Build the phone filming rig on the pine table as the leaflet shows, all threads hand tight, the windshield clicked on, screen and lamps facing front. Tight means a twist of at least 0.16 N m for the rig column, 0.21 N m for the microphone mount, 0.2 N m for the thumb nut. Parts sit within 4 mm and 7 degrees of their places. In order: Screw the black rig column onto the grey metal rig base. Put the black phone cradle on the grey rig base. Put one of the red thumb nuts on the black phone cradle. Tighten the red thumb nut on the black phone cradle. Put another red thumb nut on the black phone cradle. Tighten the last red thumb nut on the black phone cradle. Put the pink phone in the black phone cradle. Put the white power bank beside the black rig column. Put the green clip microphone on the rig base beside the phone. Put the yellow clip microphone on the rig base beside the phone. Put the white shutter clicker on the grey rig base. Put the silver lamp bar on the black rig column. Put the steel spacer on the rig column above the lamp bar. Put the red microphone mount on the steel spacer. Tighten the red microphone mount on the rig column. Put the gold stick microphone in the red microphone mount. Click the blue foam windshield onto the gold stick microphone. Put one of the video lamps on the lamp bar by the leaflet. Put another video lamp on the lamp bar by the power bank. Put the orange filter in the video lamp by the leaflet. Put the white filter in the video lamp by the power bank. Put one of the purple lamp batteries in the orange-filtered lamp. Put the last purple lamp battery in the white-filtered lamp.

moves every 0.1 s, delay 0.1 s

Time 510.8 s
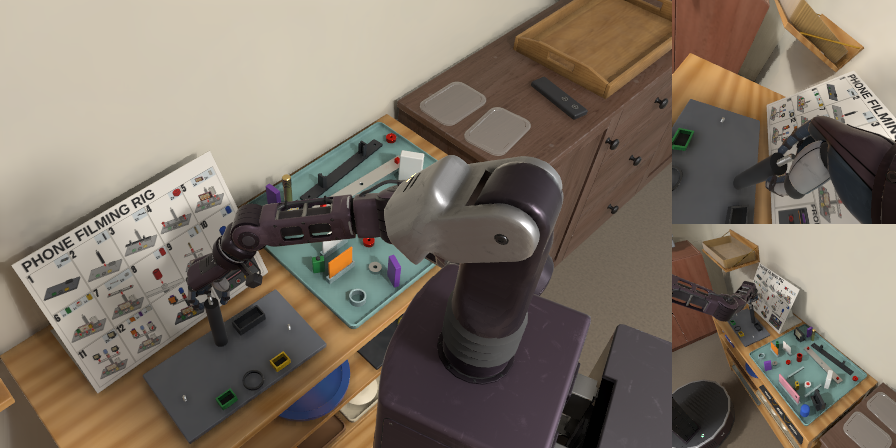C549 R440758424502600499401501484018t509518605i518560606m506538559r492535552l482534547e526697423

Rt492508500i507492500
Rt501511499i499490498
Rt509513499i494487497
Rt510513498i492487496
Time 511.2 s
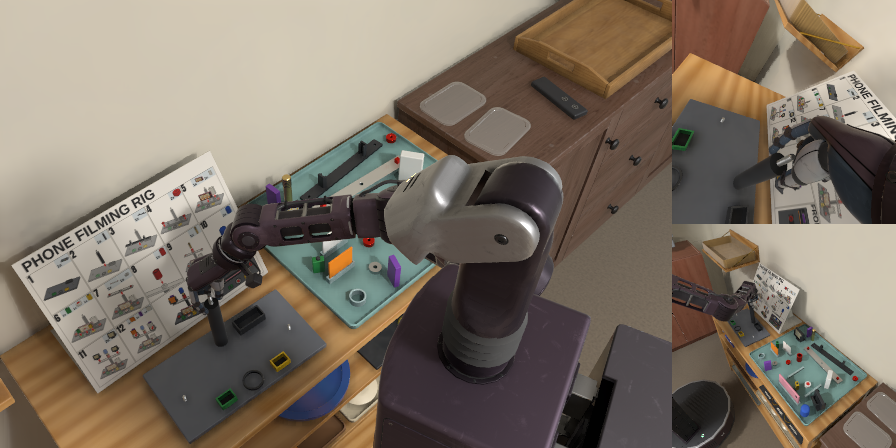C549 R440758424502600499401501484004t500528605i527551606m506538559r492535552l482534547e526697423

Rt511507500i493490497
Rt511507499i493490496
Rt512508499i493490496
Rt512509497i493489495
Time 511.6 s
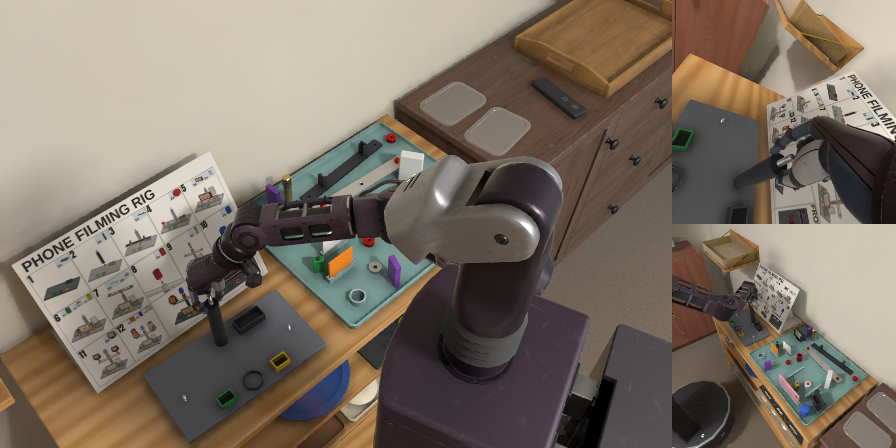C549 R440758424501600499401501484006t502526605i525552606m506538559r492535552l482534547e526697423

Rt512510497i492489496
Rt512511496i493488495
Rt511513496i494487495
Rt509514496
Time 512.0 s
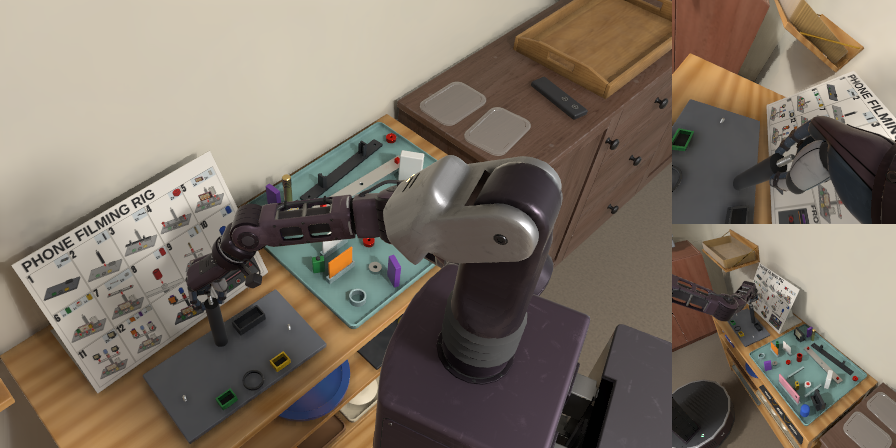C549 R440758424501600499401501484012t510522605i517556606m506538559r492535552l482534547e526697423

Rt507514496i498486496
Rt503498500i498501500
Rt502495500i498504500
Rt501496500i500504500
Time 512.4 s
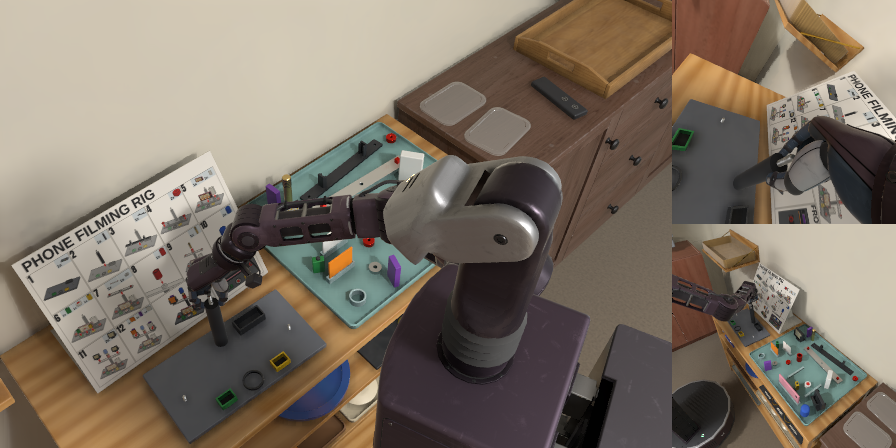C549 R440758424501600499401501484014t513521605i513557606m506538559r492535552l482534547e526697423

Rt495498500i506502500
Rt488502500i512498500
Rt485506500i515494500
Rt488508500i510493500
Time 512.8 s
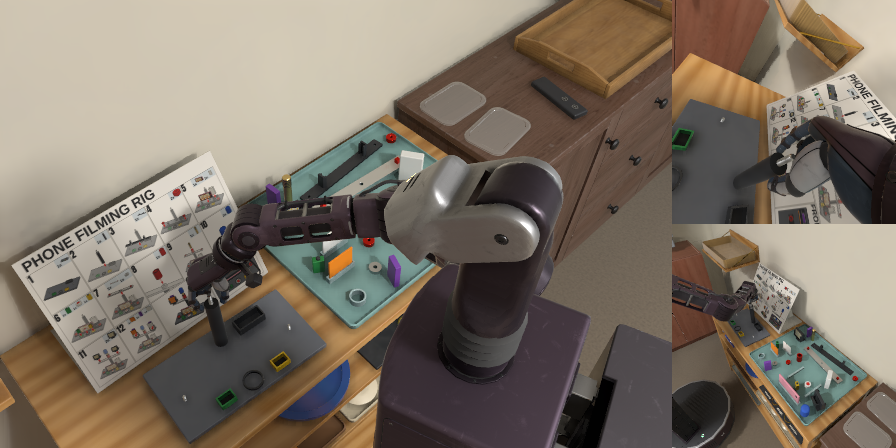C549 R440758424502600499401501484017t506519605i521559606m506538559r492535552l482534547e526697423

Rt497509499i503491499
Rt506512499i495488498
Rt510513498i492486496
Rt512508500i493489497
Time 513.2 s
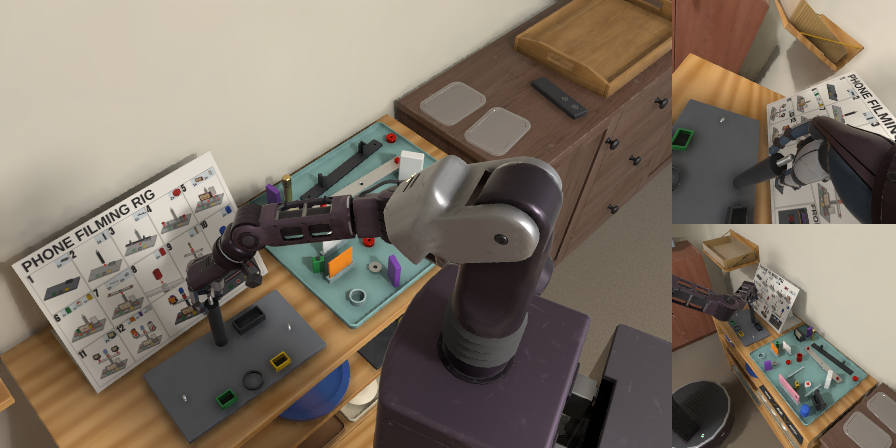C549 R440758424502600499401501484004t500528605i527551606m506538559r492535552l482534547e526697423

Rt511507499i493490496
Rt512507499i493490496
Rt512508498i492490495
Rt513509497
Rt514510497i493489495
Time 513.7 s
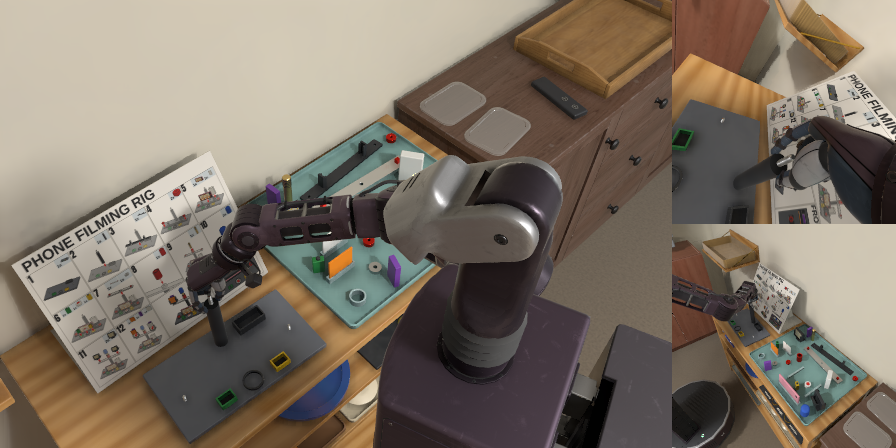C549 R440758424502600499401501484006t502527605i524552606m506538559r492535552l482534547e526697423

Rt514510497i493488496
Rt515511497
hold
R501499498t510510498i499488497
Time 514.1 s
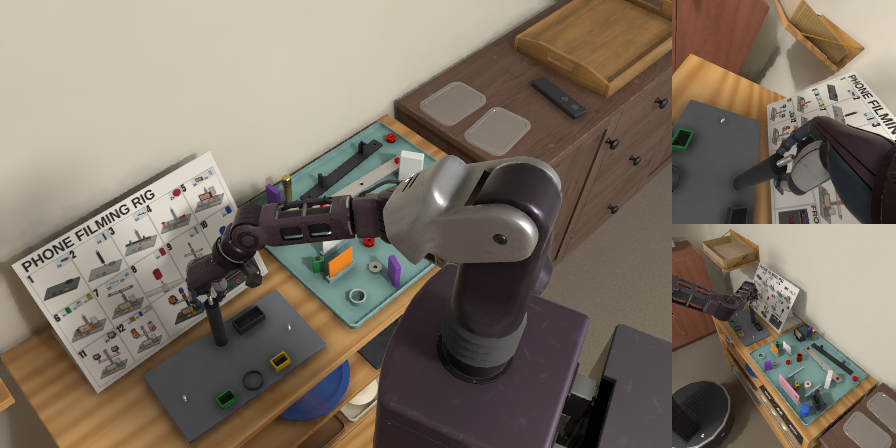C549 R440758424501600499401501483010t505525604i516556606m506538558r492535552l482534547e526697423

Rt510503499i498495498
Rt510495501i498503500
Rt509493501i498505500
hold
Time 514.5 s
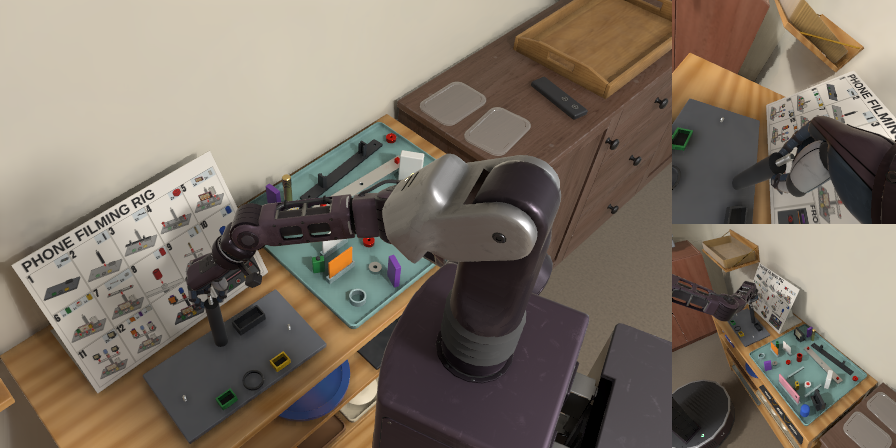C549 R440758424501600499401501484013t509522604i513557606m506538559r492535552l482534547e526697423

Rt501497500i500502500
Rt499499500i501500500
hold
Ri499500500m500500501
Rt499501499i500501499m500500502r500500502l500499502
Rt499501499l501499503
Rm499500502
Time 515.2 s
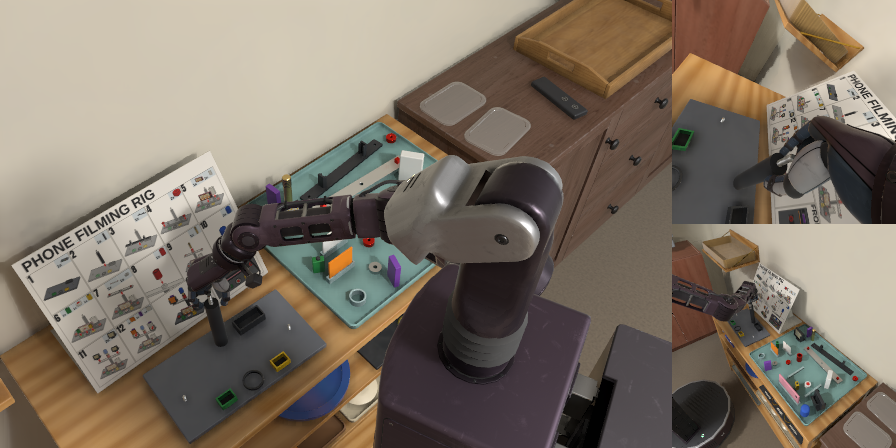C549 R440758424502600499401501484019t514517605i512560606m506538559r492535553l482534548e526697423

R500501498500500501500m499499502r500499502
R501502498501500502500m499499502r500499501
Rm500499503
Rm500499503
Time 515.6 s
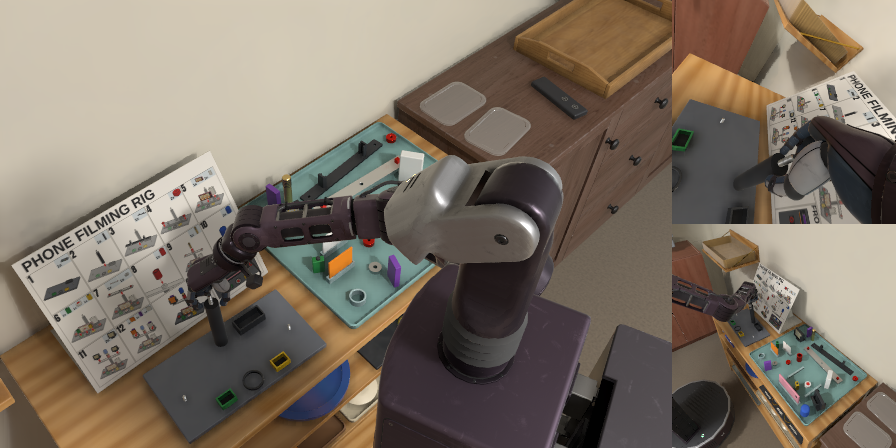C549 R440758424500600500401500484019t513518604i513561605m505537562r492534555l482533550e526697423

R500500498
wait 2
Rt499504500i499497500m500500499
hold
Ri500496500
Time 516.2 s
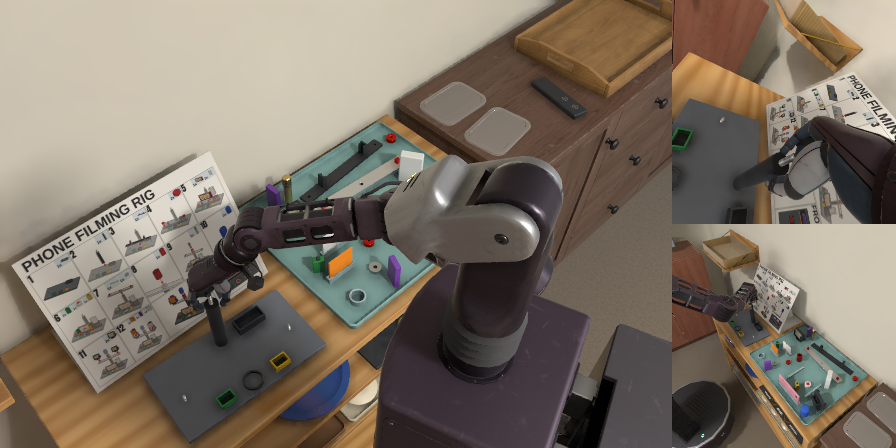C549 R440759424500600500401500484016t513520604i513560605m505536563r492534555l482533550e526697423

Rt500499500i500496500
Ri500496500
Rt500501500i500499500
Rt502515496i502487496m500500498r500500499l500500499
Rt503528490i504474489m501500497r500500497l500500498
Rt504536484i506467483
Rt504534484m500500497l501500498
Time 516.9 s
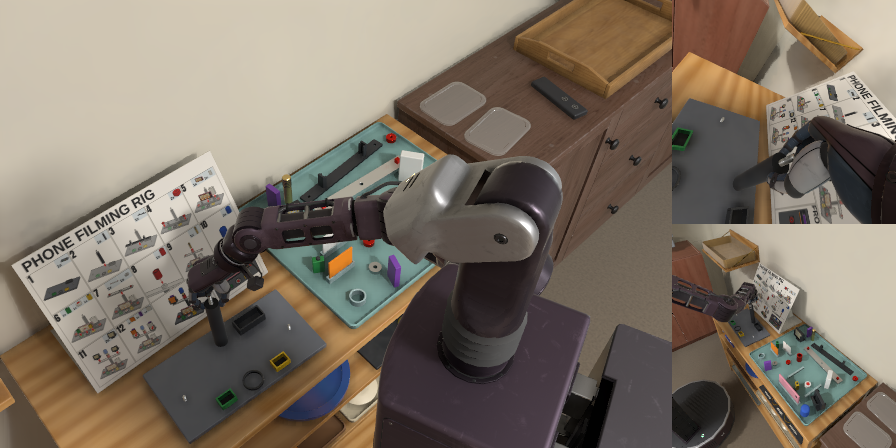C549 R440759424500600500401500484011t513522604i514556605m505536562r492534554l482533549e526698423

R501499498500502500500t504534484i503467483m500500497r500500498l501500498
R500499498500506500500t504528489i503474489r500500498
R500499499500509500500m500500497r500500498l500500498
R501499498500510501500t506531486i504470486r500500498l500500498
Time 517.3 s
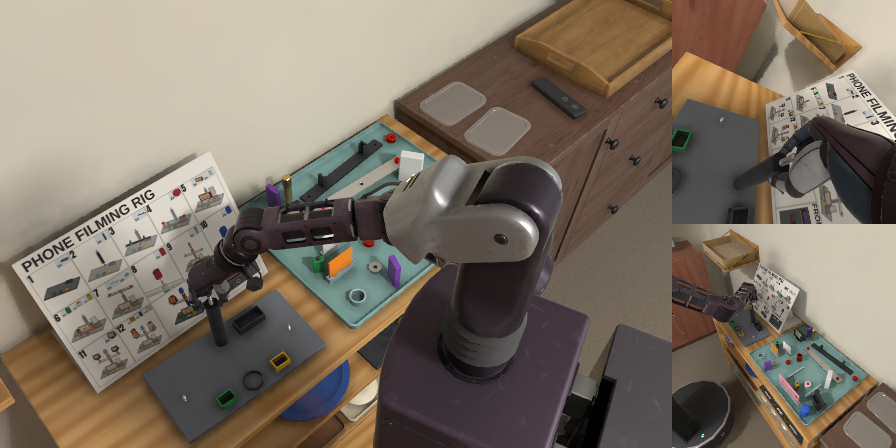C549 R440759424500600500401500487011t512523604i514556605m505537560r492534551l483533547e526698423

R501499498500510501500t506535483i503467483m500500497r499500498
R500499498501510500500t507534483r499500498l500500498
R500499499501508500500m500500497r500501498
Rt508534483i505468483l500501499
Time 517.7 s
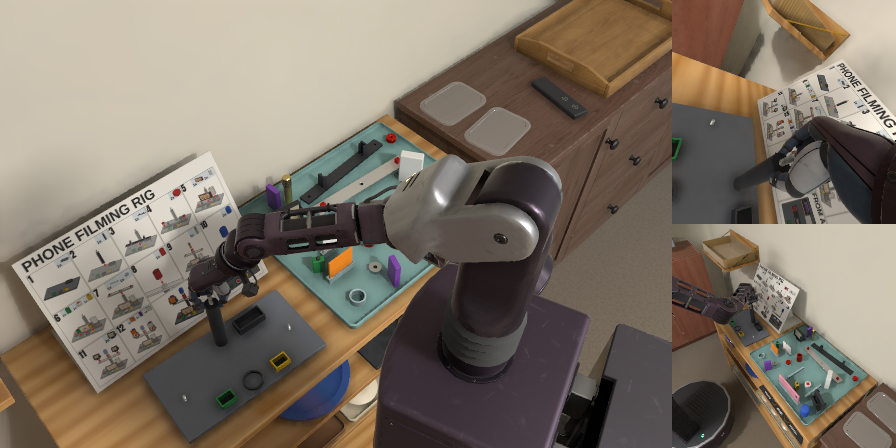C549 R440759424500600499400500500011t511523604i514556605m505537557r492534549l482533545e528699422

hold
hold
R500499499501504500500t509534483m500500497r499501499l500501499
R500498499501507500500
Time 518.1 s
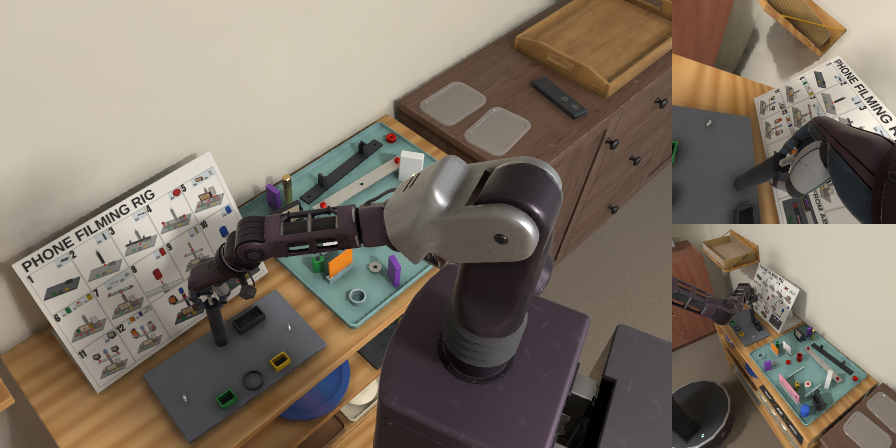C549 R440759424500600499400500504011t510523604i514555605m505537556r492535548l482534544e528700422

R500498499501509501500
R500498499501509501500
R501498499501509500500t511535483i505469484r500501500
R501499499501508500500
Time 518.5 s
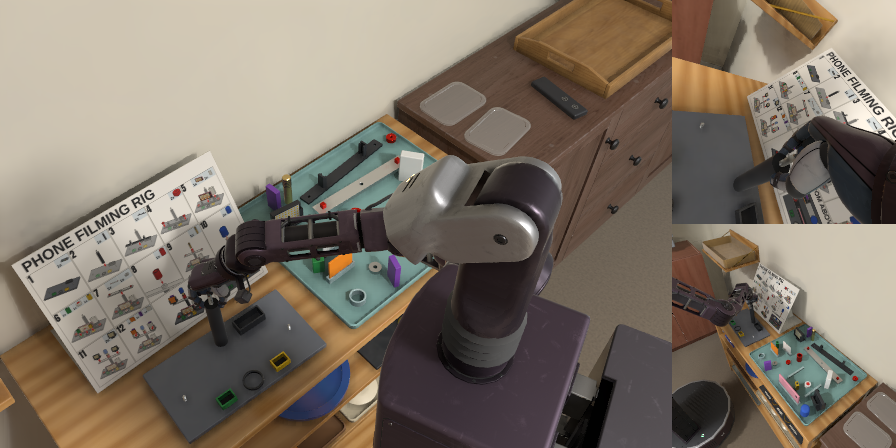C549 R440759424499600499401499515011t509523604i514555605m505538555r491536547l482535543e529701421

hold
hold
R500499499501501500500t513535483m501500498
hold
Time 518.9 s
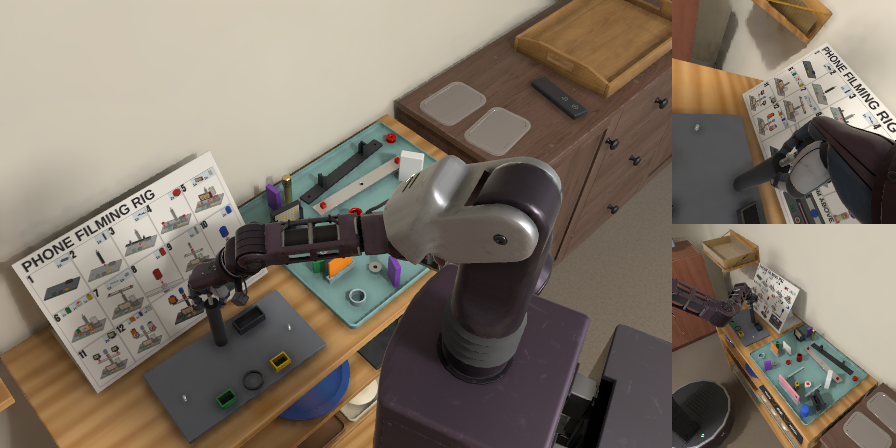C549 R440759424499600499402500520011t509523604i514555605m505538555r491536547l482535543e529702420

hold
R501499499501504500500
R501499499501507500500
R501499499501509500500t514535482
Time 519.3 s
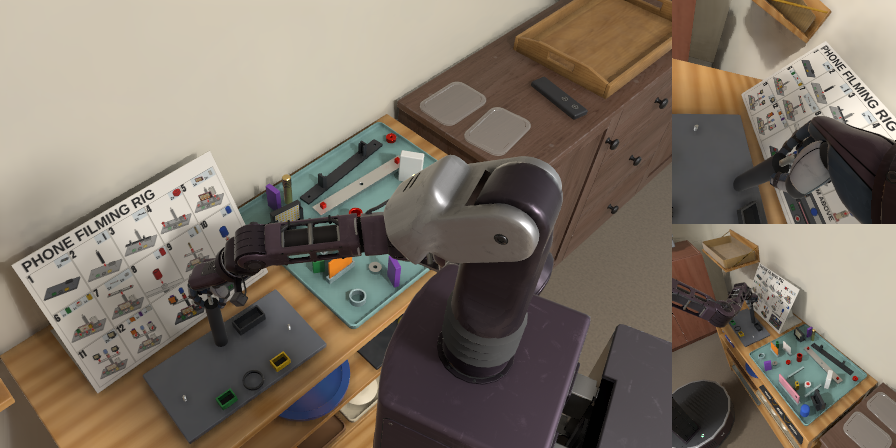C549 R440759424500600499403500522011t509523604i515555605m506538553r491536547l482535543e529703419

R501499499501509500500
R501499499501509500500
R500499499501508500500
R500499499501506500500
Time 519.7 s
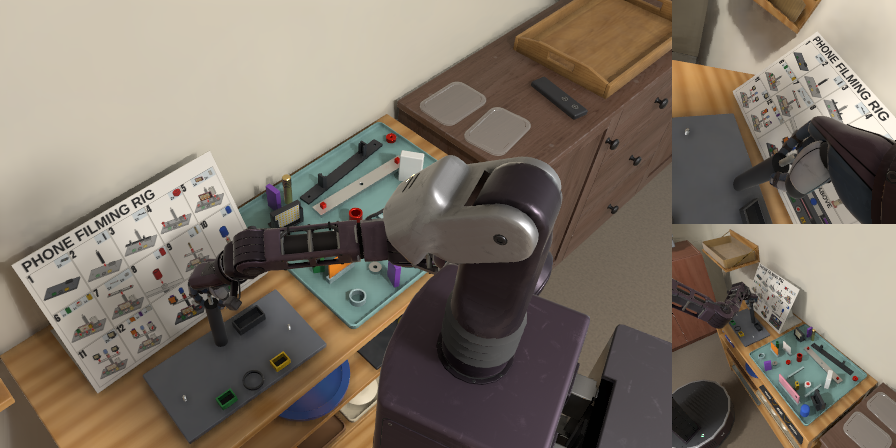C549 R440759424500600500406500533011t510523604i515555605m506538553r491536547l482535543e529704418

hold
hold
R501499499500505500500t515536481
R501499499500508500500
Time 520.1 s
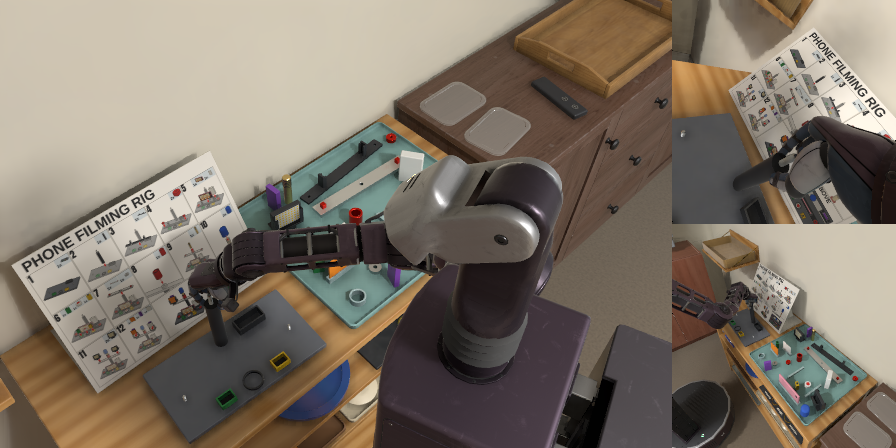C549 R440759424500600500407500536011t510523604i515555605m506538553r491536547l482535543e529705417

hold
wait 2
Rt509520494i501483494
Rt500499500i500499500
Rt500498500i500502500
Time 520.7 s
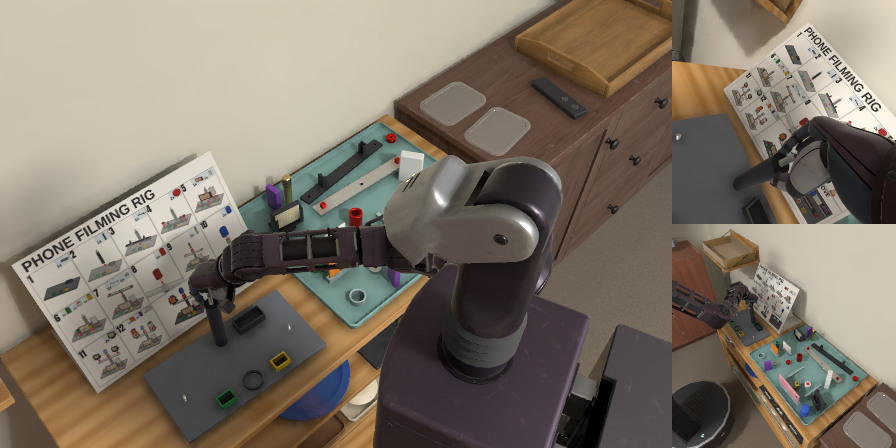C549 R440759424500600499409500541011t509523604i515556605m506538553r491536547l482535543e529706416

Rt501496500i500504500
R500499498t502489500i500510500m500500502r500500501l500500501
Rt503489500i499512500m500497504r500497503l501498502
Rt502493500i498507500m499499506r500499504l500499503
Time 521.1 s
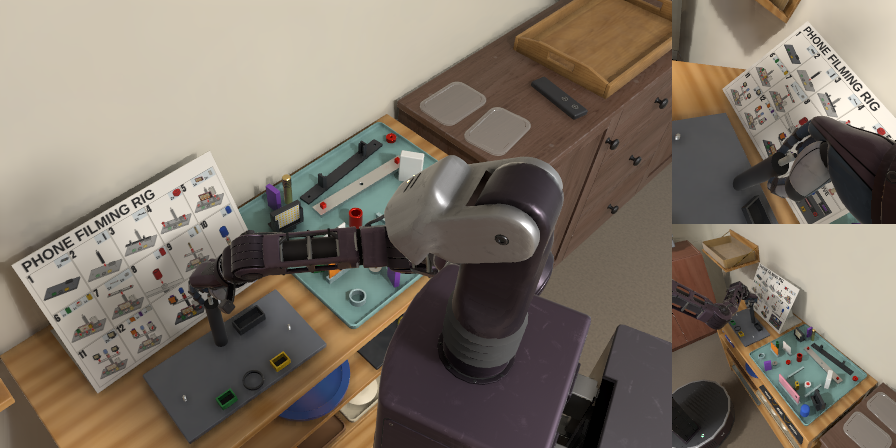C549 R440759424500600500409500542023t510515604i515563605m506538553r491536547l482535543e529706416

Rt502499500i498501500m499498507r500498504l501498504
R500499499m499501510r500500505l500499505
R500496498m500501509
R500489498l500500501
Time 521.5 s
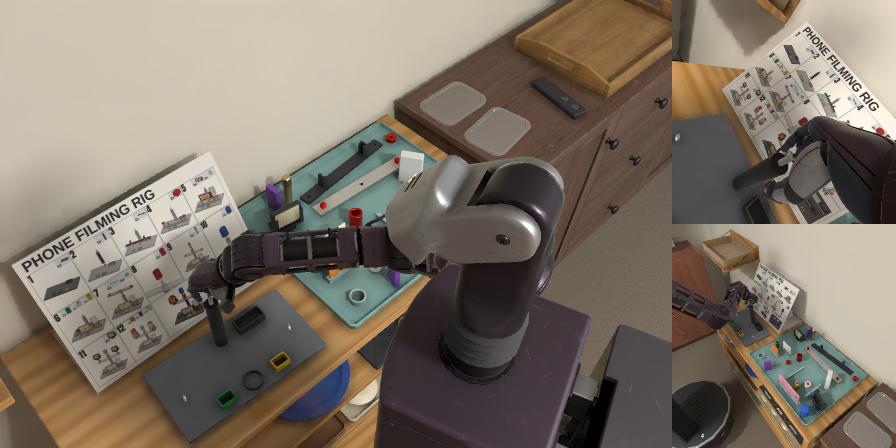C549 R440758424500600500409500542027t512512604i513567605m505536563r492534553l482533548e528706416

R500483498m500501504r500500502l500500501
R500484499m500501503
R500490499m500500497
Rm500500495
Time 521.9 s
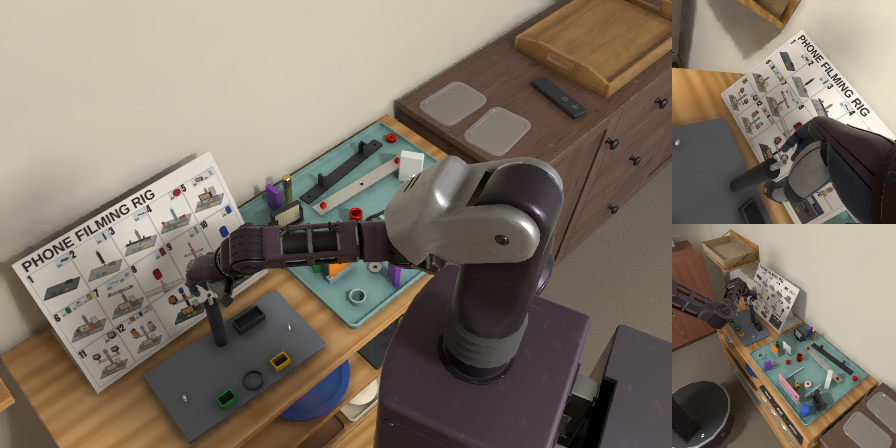C549 R440753424500600500409500542027t512512604i513567605m505537568r492534555l482533550e529705417

hold
hold
R500500499 B499498501
B497494505
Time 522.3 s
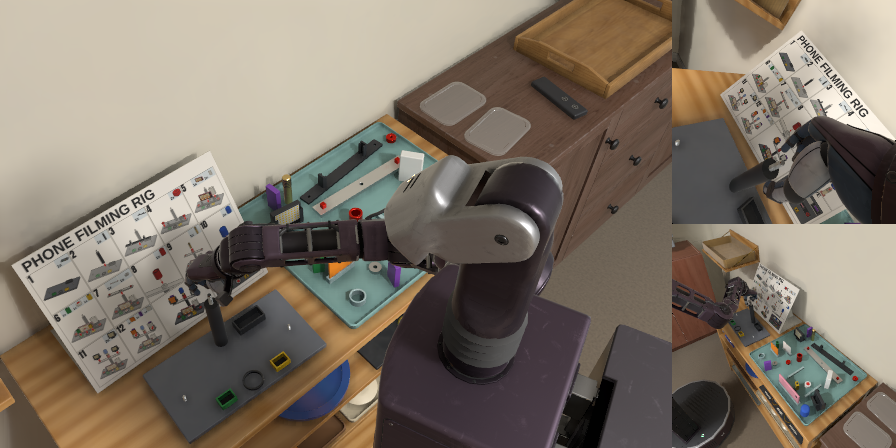C549 R440753424500600500409500542027t512512604i513567605m505537563r492534556l482533550e529705417

B493486511
B490478518
B487471524
B483464529
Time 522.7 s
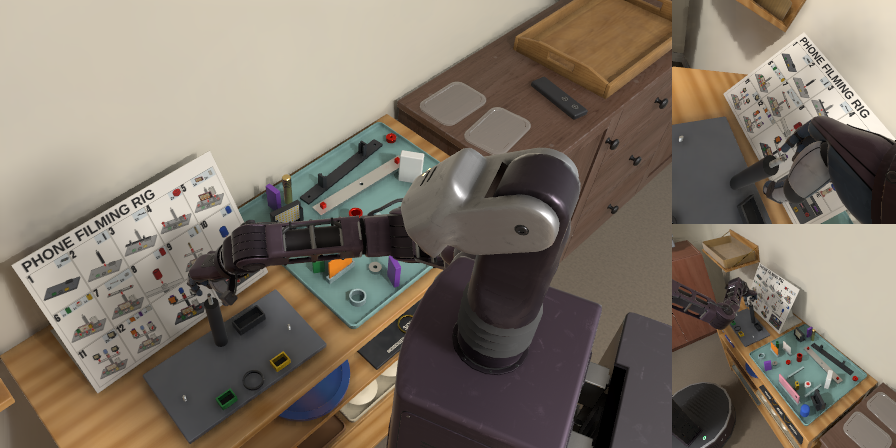C549 R442753424500600500408500539027t512512604i513567605m505537563r492534556l482533550e531705421

B480458534
B478453538
B476447543
B475442546
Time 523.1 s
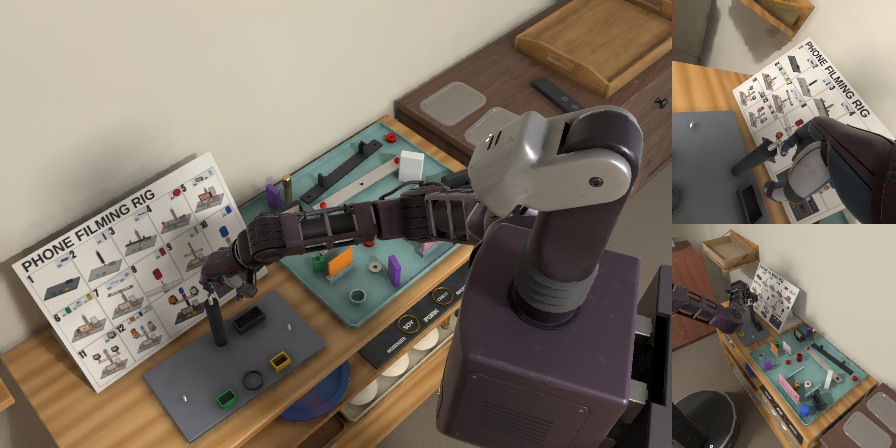C549 R447753426500600500404500529027t512512604i513567605m505537563r492534556l482533550e536705431

B474439549
B472437551
B471435553
B471433554
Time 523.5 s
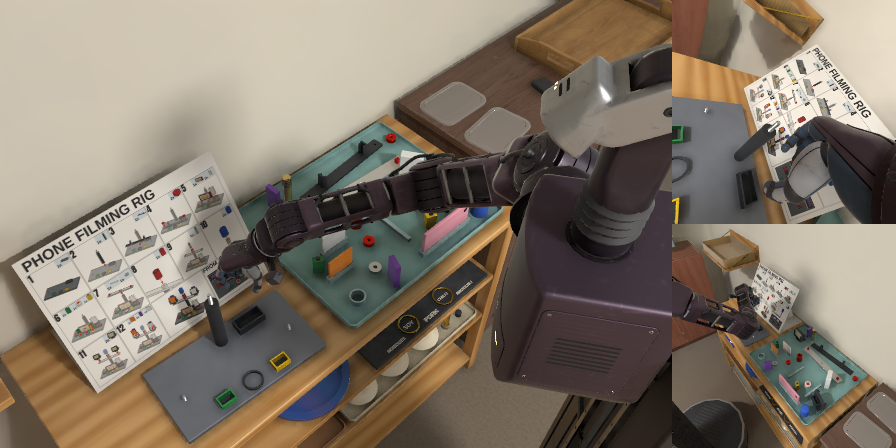C549 R455753430500600500401500515027t512512604i513567605m505537563r492534556l482533550e541705447

B471434553
B472436552
B472437551
B473439549
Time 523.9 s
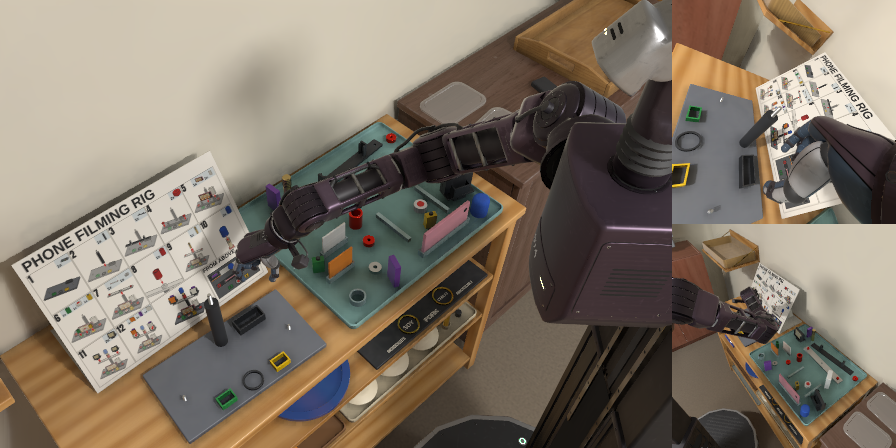C549 R462753435500600500400500499027t512512604i513567605m505537563r492534556l482533550e544705465

B475444545
B477447543
B478452539
B481458534
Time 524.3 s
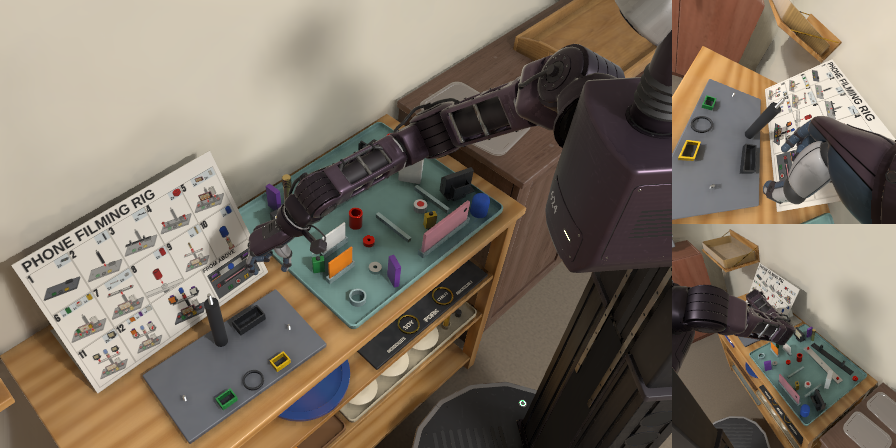C549 R467752440500600500401500486027t512512604i513567605m505537563r492534556l482533550e545705481

B484465528
B487472523
B489479517
B493487511
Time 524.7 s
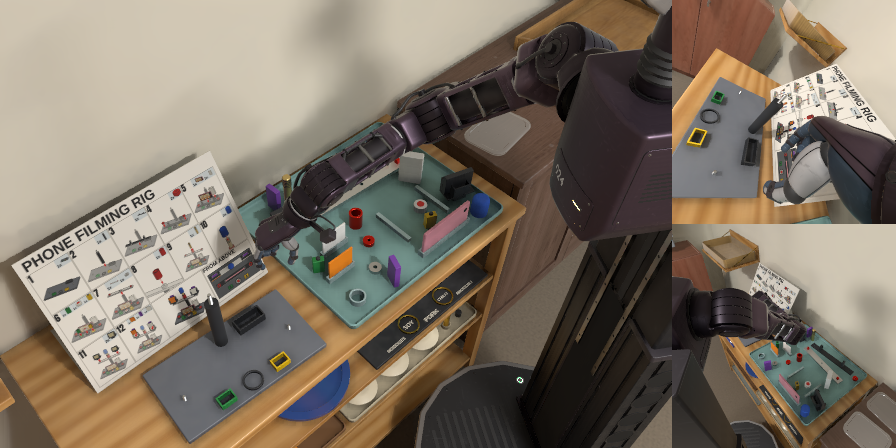C549 R470753443500600500402500478027t512512604i513567605m505537563r492534556l482533550e544705491

hold
hold
hold
Ri499501500
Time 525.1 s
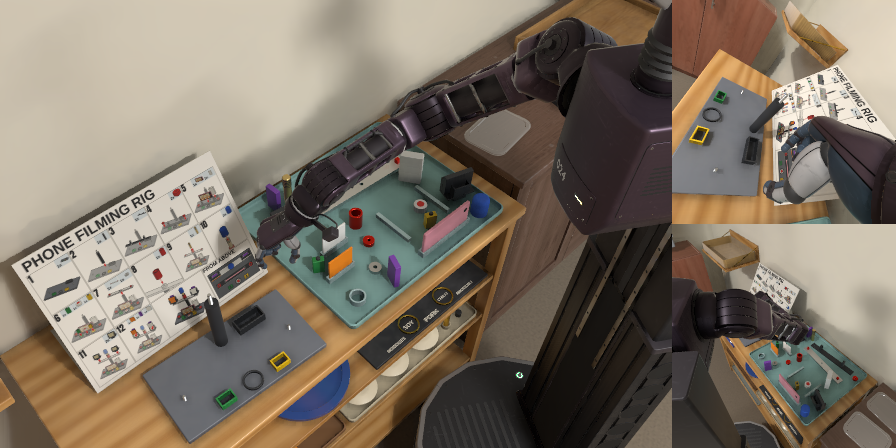C549 R470753443500600500403500477027t512512604i513567605m505537563r492534556l482533550e544705493

Rt500495501i499506501
Rt500487502i500514501
Rt500481500i500518499
Rt501483498i501515498
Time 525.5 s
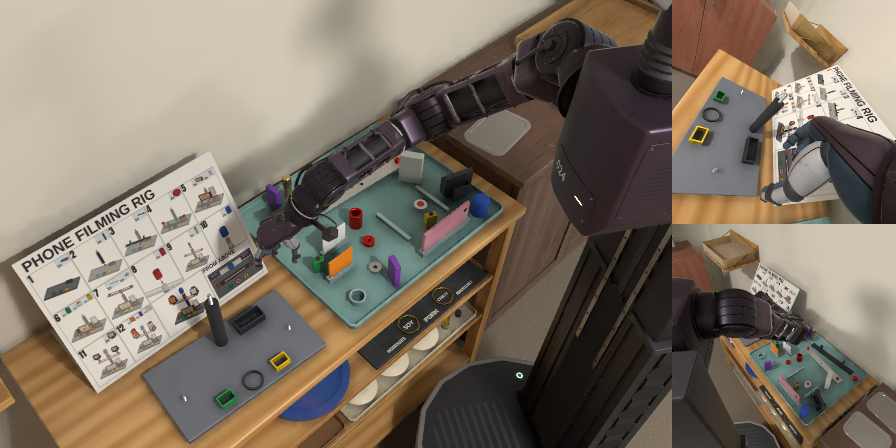C549 R470753443500600500403500477042t512503606i512577606m505537563r492534556l482533550e544705493

hold
hold
hold
Rt500499500
R501501507500502500500t500507501i500493500
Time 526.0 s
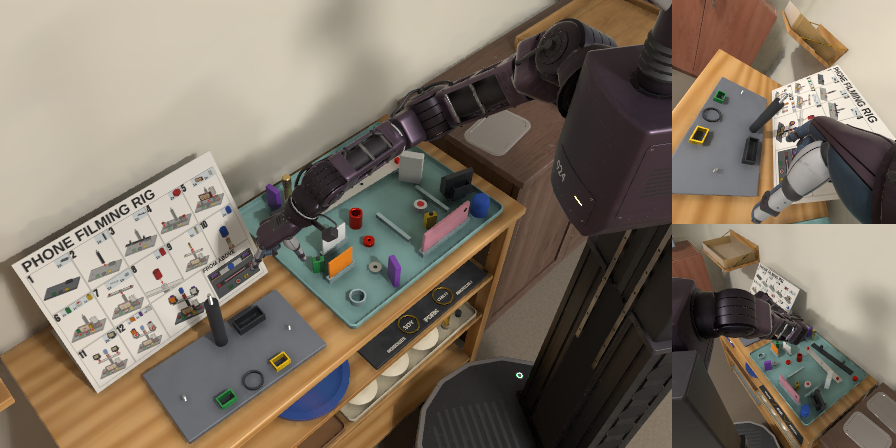C549 R470753443500600500403500477060t513490603i513587604m505537563r492534556l482533550e544705493

R500504524500506500500t500511497i500488493
R500507542500510500500t500513494i500487490
R499509553500513500500t500509494i500489487
R500510556500514500500i500490492
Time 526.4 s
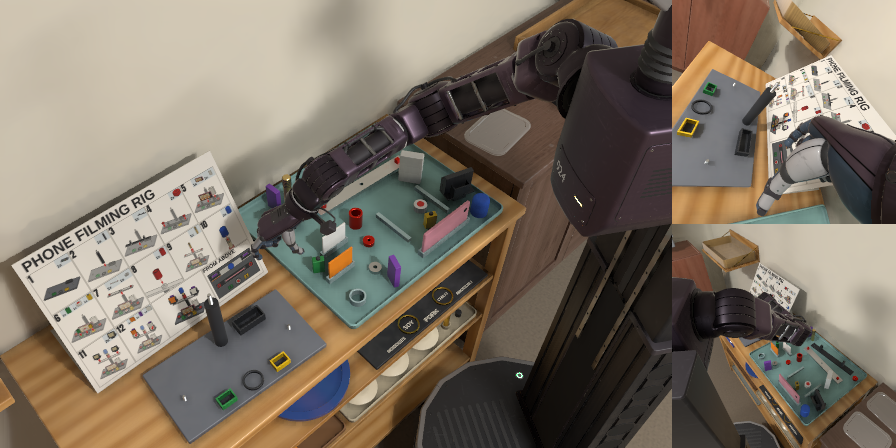C549 R470754452500600500401500484042t512501602i513574599m505537563r492534556l482533550e546704497

R501511558500515500500i500497496
R503510558501514500500t499495489i501496499
R506511558501514500500t499501487
R509511557501514500500t500509491i500497500
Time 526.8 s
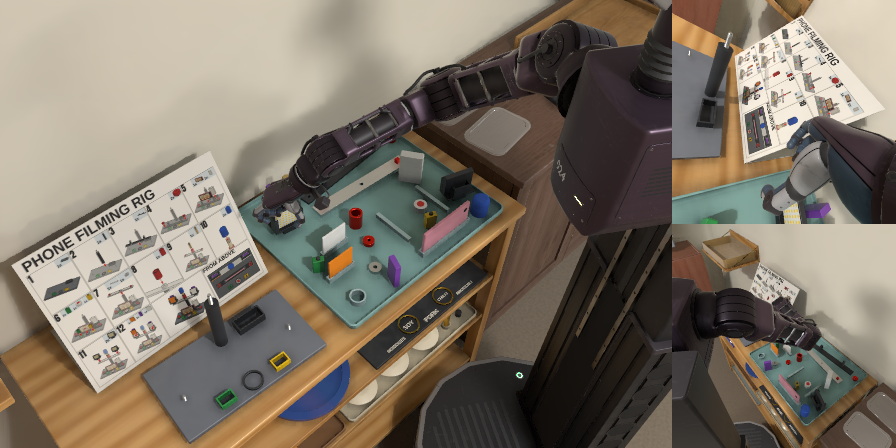C549 R470758475500600499400500503033t513506599i513566591m505537563r492534556l482533550e552702505

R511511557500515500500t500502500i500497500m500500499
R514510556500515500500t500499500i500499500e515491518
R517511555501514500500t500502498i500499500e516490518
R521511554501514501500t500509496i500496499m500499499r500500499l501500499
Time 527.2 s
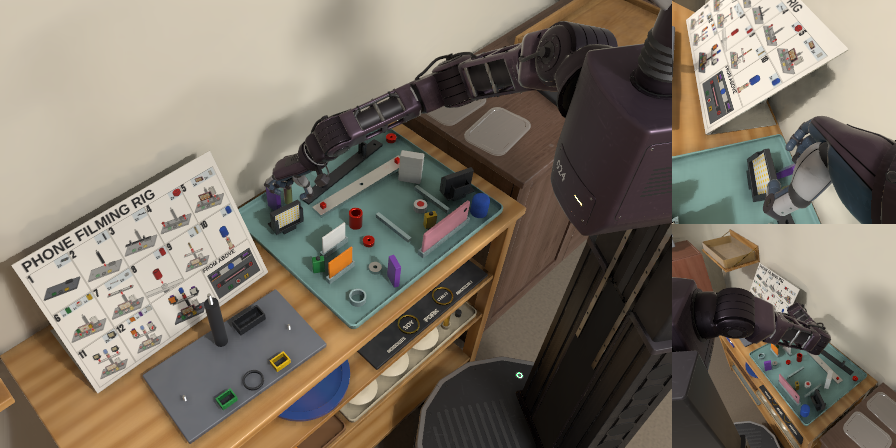C549 R474763498500600499403501523028t513510594i514563591m505537562r492534556l482533550e558699512

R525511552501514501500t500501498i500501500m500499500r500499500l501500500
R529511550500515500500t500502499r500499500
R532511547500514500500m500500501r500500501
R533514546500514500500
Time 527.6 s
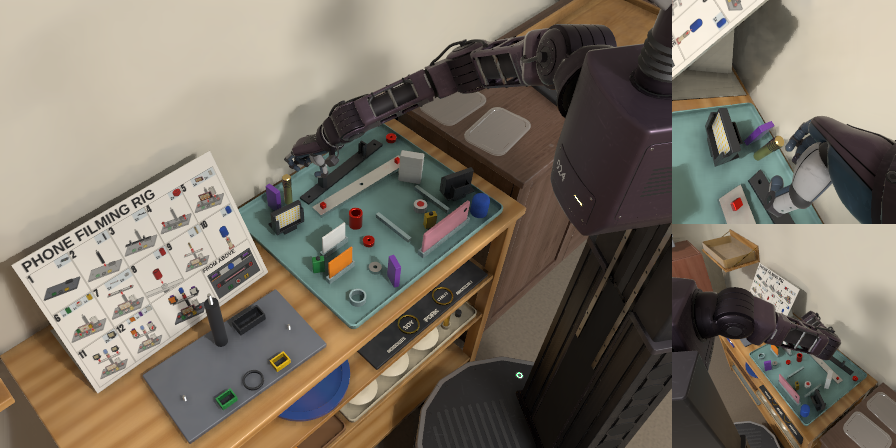C549 R483768519500600500409500541023t513514590i514563591m505536562r492533555l482532550e566696519

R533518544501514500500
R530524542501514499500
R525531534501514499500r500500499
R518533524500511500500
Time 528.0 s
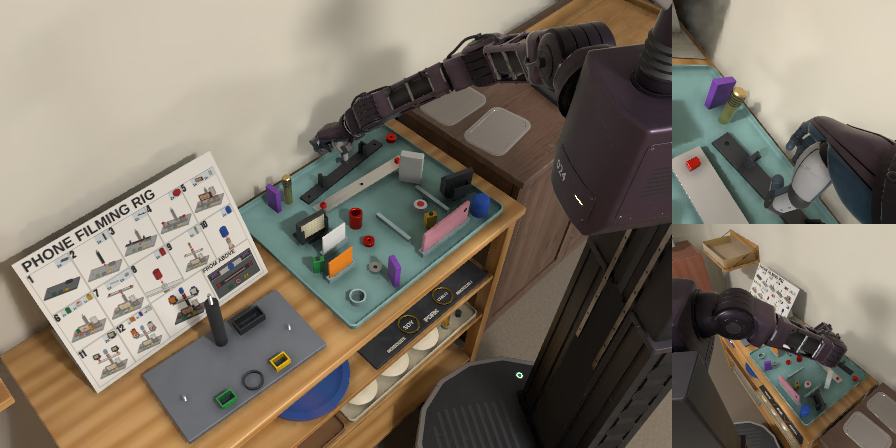C549 R495775537500600500419500558022t513515590i514564591m505536562r492534556l482533550e573696522

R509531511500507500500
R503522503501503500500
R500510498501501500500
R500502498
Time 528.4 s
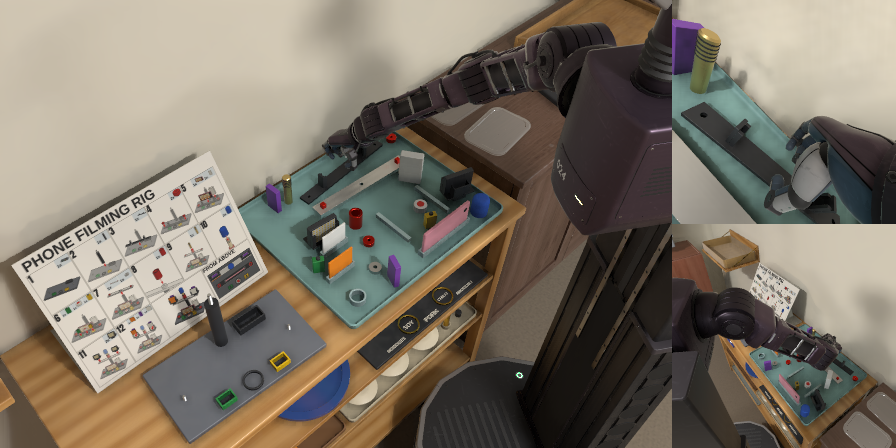C549 R500786544500600499425500567022t513515590i514564591m505536563r492534555l482533550e571702515

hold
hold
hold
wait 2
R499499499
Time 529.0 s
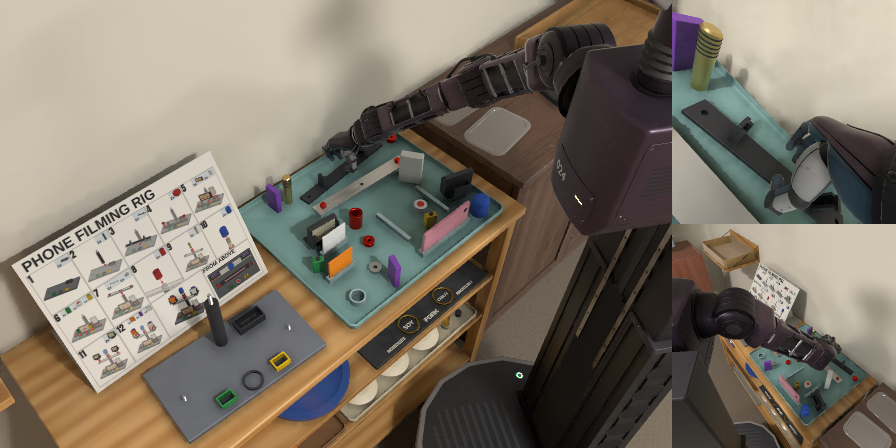C549 R500787544500600500426500567022t513515590i514564591m505536563r492534555l482533550e570703515

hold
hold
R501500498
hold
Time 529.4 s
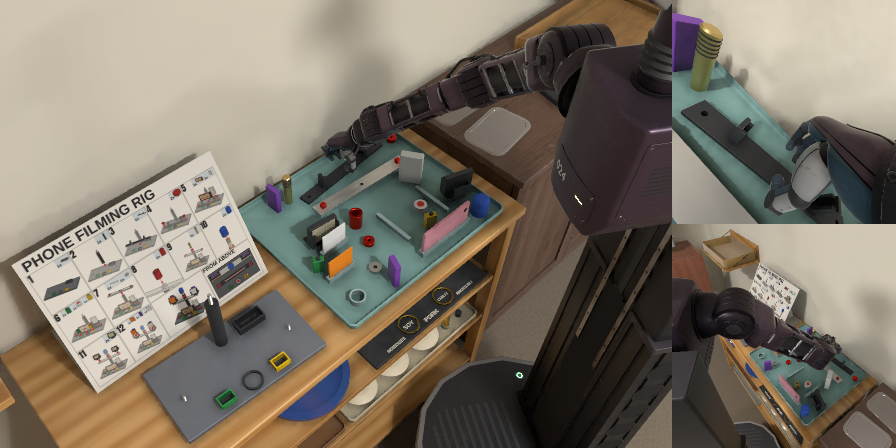C549 R499787544500600500426500567022t513515590i514564591m505536563r492534555l482533550e570703515

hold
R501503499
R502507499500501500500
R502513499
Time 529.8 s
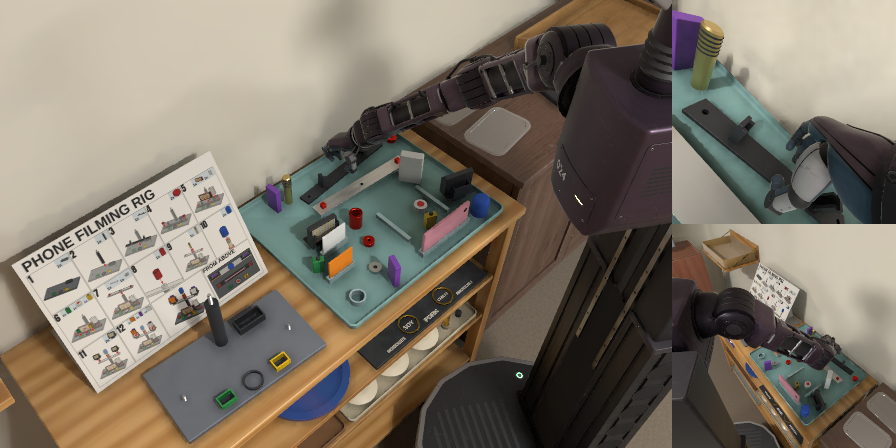C549 R500788543500600500426500567022t513515590i514564591m505536563r492534555l482533550e570703514

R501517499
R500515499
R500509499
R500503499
